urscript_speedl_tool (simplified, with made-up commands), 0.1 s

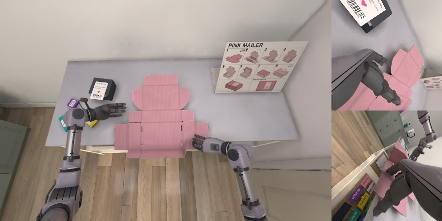R 217 814 119, -5 90 43, -100 -2 -7, 96, tips 15 -12 123, 26 106 124, 5 106 125, -16 106 122, -39 101 104. L -231 711 287, 99 14 5, 14 -79 -60, 96, tips 15 12 123, 26 -104 125, 5 -106 126, -16 -106 122, -40 -102 103. Base. Camera 1605, 0 93 36, 100 0 0

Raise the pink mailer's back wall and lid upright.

right: speedl(in_tool([0.000, 0.000, 0.000, 0.00, 0.00, 0.00]), a=5)
right: rq_move(0)
right: set_thumb([0.000, 0.000, 0.000])
right: set_index([0.000, 0.000, 0.000])
right: set_middle([0.000, 0.000, 0.000])
right: set_ring([0.000, 0.000, 0.000])
right: set_little([0.000, 0.000, 0.000])
left: speedl(in_tool([0.053, -0.108, 0.020, -0.27, 0.59, -0.92]), a=5)
left: rq_move(0)
left: set_thumb([0.000, 0.000, 0.000])
left: set_index([0.000, 0.000, 0.000])
left: set_middle([0.000, 0.000, 0.000])
left: set_ring([0.000, 0.000, 0.000])
left: set_little([0.000, 0.000, 0.000])
set_base([0.000, 0.000, 0.00])
